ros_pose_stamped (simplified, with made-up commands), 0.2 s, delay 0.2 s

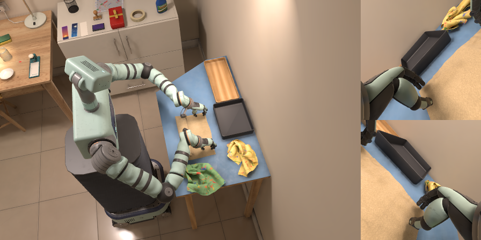R 519 -127 31, 3 1 -100, 100 -1 3, 31, tips 13 18 105, 18 61 105, 4 61 105. L 526 86 33, 3 0 -100, -100 1 -3, 31, tips 12 -17 105, 18 -61 106, 4 -61 106. Base. Camera 356 -901 1616, 3 53 -85, 98 -20 -9
right_pose: {position: {x: 0.5185, y: -0.1268, z: 0.0314}, orientation: {x: 0.711, y: 0.703, z: 0.012, w: 0.008}}
right_gripper: {position: 0.0305}
right_thumb: {thumb_x: 0.0128, thumb_y: 0.0177, thumb_z: 0.1047}
right_index: {index_x: 0.0180, index_y: 0.0608, index_z: 0.1054}
right_middle: {middle_x: 0.0037, middle_y: 0.0608, middle_z: 0.1050}
left_pose: {position: {x: 0.5259, y: 0.0857, z: 0.0329}, orientation: {x: -0.703, y: 0.711, z: -0.009, w: 0.008}}
left_gripper: {position: 0.0309}
left_thumb: {thumb_x: 0.0124, thumb_y: -0.0175, thumb_z: 0.1048}
left_index: {index_x: 0.0176, index_y: -0.0609, index_z: 0.1057}
left_middle: {middle_x: 0.0035, middle_y: -0.0610, middle_z: 0.1055}
base: {forward: 0.0000, left: 0.0000, turn_left: 0.000}

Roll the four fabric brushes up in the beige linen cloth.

right_pose: {position: {x: 0.5201, y: -0.1277, z: 0.0271}, orientation: {x: 0.711, y: 0.703, z: 0.012, w: 0.007}}
right_gripper: {position: 0.0311}
right_thumb: {thumb_x: 0.0129, thumb_y: 0.0173, thumb_z: 0.1049}
right_index: {index_x: 0.0180, index_y: 0.0607, index_z: 0.1053}
right_middle: {middle_x: 0.0037, middle_y: 0.0608, middle_z: 0.1051}
left_pose: {position: {x: 0.5275, y: 0.0857, z: 0.0283}, orientation: {x: -0.703, y: 0.711, z: -0.010, w: 0.008}}
left_gripper: {position: 0.0308}
left_thumb: {thumb_x: 0.0126, thumb_y: -0.0175, thumb_z: 0.1040}
left_index: {index_x: 0.0176, index_y: -0.0608, index_z: 0.1057}
left_middle: {middle_x: 0.0036, middle_y: -0.0612, middle_z: 0.1056}
base: {forward: 0.0000, left: -0.0001, turn_left: 0.000}
